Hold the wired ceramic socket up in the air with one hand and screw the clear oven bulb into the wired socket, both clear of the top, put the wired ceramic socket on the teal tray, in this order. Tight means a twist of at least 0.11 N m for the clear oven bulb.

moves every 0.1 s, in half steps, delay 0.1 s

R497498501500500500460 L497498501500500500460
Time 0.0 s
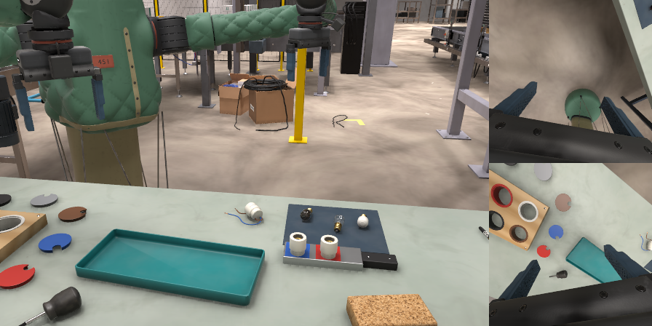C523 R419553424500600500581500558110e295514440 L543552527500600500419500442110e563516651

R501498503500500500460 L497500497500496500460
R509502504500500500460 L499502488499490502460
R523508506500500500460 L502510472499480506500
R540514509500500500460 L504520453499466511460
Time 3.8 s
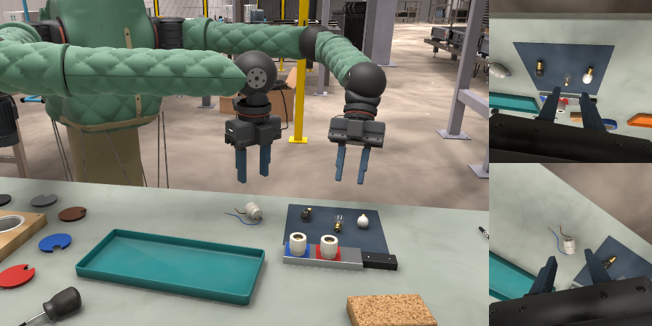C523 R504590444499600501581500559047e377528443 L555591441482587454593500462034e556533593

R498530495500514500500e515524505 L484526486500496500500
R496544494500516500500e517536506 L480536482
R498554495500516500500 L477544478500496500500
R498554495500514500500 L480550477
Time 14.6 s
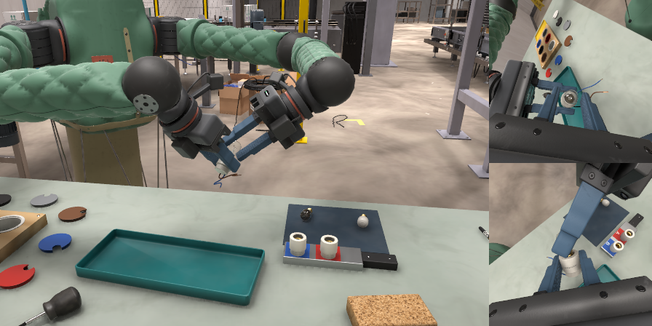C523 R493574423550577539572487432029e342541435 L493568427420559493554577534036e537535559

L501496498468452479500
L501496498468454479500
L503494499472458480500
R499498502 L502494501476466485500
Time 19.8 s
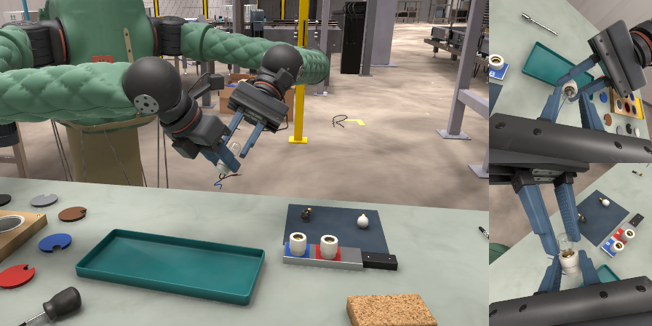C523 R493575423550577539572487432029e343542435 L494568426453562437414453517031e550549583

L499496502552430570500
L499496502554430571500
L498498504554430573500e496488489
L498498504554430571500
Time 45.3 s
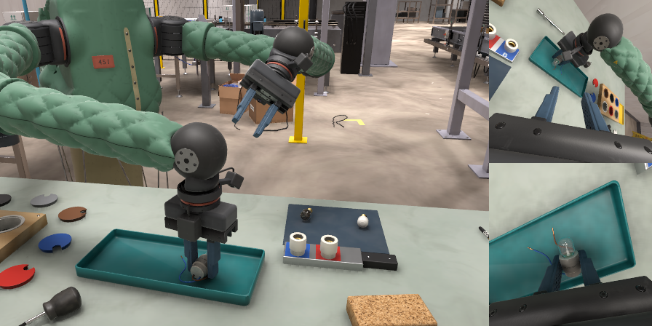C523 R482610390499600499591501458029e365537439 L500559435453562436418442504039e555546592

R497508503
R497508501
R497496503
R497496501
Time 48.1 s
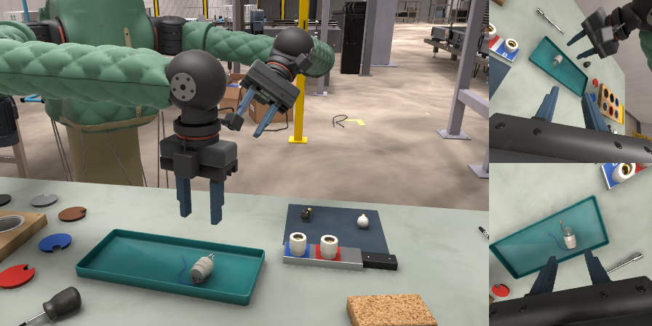C523 R482584391499600499591501458046e364524439 L500560435453562436418442504039e555547592

hold
hold
hold
hold
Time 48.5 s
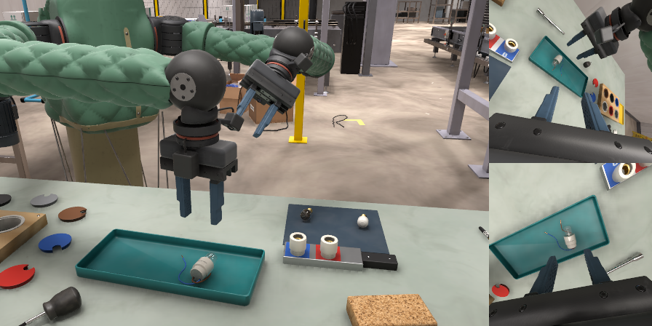C523 R482584391499600499591501458046e364524439 L500560435453561436418442504039e555546592

hold
hold
hold
hold
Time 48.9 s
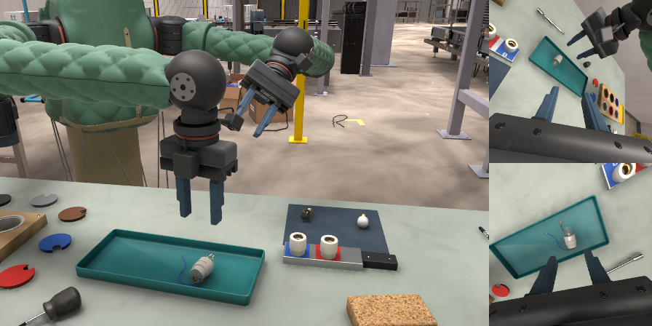C523 R482584391499600499591501458046e364524439 L500560435453561436418442504039e555546592

done
